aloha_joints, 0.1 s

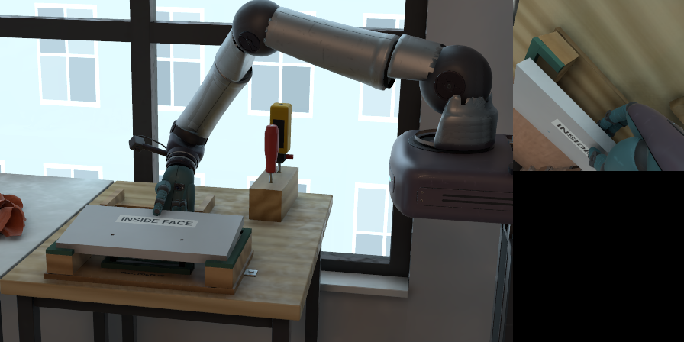R joints 13 79 -27 63 -108 -92 -158, 580 -48 83, -9 99 3, 11 4 -99, 13, tips 18 45 120, 23 74 126, 6 72 125, -10 43 56, -22 42 51. Torso joints 748. Base. Camera 156 1414 596, 16 -95 -27, -99 -17 2
[0.223, 1.378, -0.468, 1.092, -1.890, -1.611, -2.763, 0.13, 0.018, 0.045, 0.120, 0.023, 0.074, 0.126, 0.006, 0.072, 0.125, -0.010, 0.043, 0.056, -0.022, 0.042, 0.051, 0.748, 0.000, 0.000, 0.000]

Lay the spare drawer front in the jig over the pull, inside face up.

[0.219, 1.376, -0.468, 1.096, -1.888, -1.610, -2.762, 0.00, 0.018, 0.059, 0.113, 0.023, 0.067, 0.125, 0.006, 0.063, 0.122, -0.010, 0.042, 0.056, -0.022, 0.041, 0.051, 0.749, 0.000, 0.000, 0.000]
